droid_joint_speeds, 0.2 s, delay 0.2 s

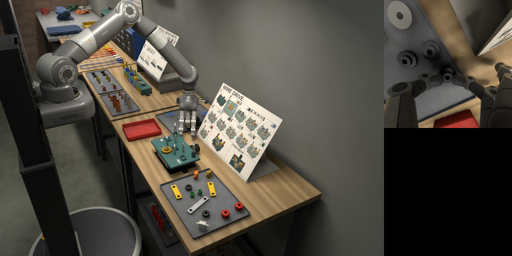R joints -27 62 -33 92 35 47 81, 642 20 29, 0 -1 -100, -55 -84 1, 16, tips 0 -21 158, 30 108 169, 0 18 160, -30 109 169. Torso joints 867. Base. Camera -6 -1231 863, 40 75 -52, 89 -47 1

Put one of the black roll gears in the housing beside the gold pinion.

[-0.11, -0.47, -0.22, 0.24, -0.33, 0.27, -0.07, 0.99, 0.000, 0.000, 0.000, 0.000, -0.028, 0.010, 0.000, 0.000, 0.000, 0.000, 0.000, 0.000, 0.000, 0.000, 0.000, 0.00]
